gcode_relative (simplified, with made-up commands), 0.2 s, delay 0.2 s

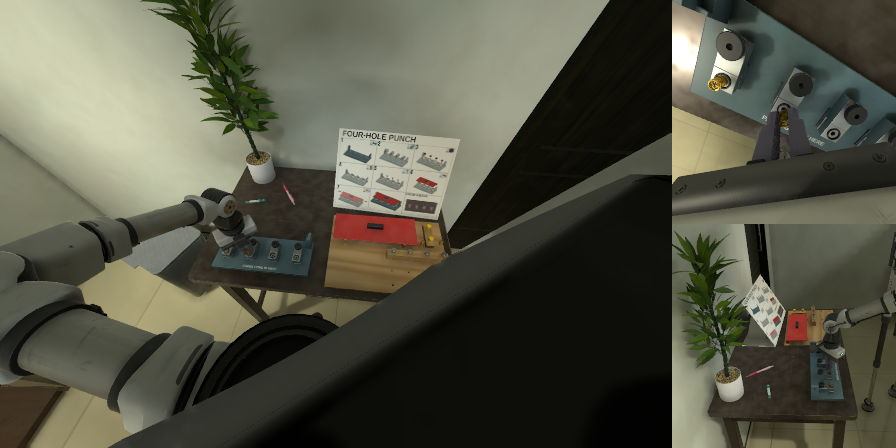R 704 45 69, 0 0 -100, 12 -99 0, 11. Camera 235 -35 704, 53 -28 -80, -47 -88 0

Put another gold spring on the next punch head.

G91 G1 X-0.1 Y-0.1 Z-3.1 A0.0 B0.0 C0.0 S6.5
